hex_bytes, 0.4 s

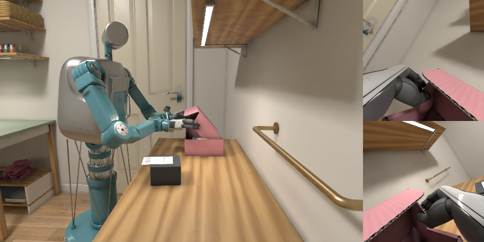R 74 227 1056, 96 18 20, 23 -22 -95, 1, tips 15 42 123, 21 59 125, 4 55 123. L 85 225 1294, 94 17 -29, -33 22 -92, 1, tips 16 -41 123, 21 -60 125, 4 -55 124. Base. Camera 378, 0 19 98, 100 0 0

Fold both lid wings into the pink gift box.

7537C77D27B390A7C1FF380080080080080080080080080075483D7D2833912851FFF800800800800800800800800800800800800
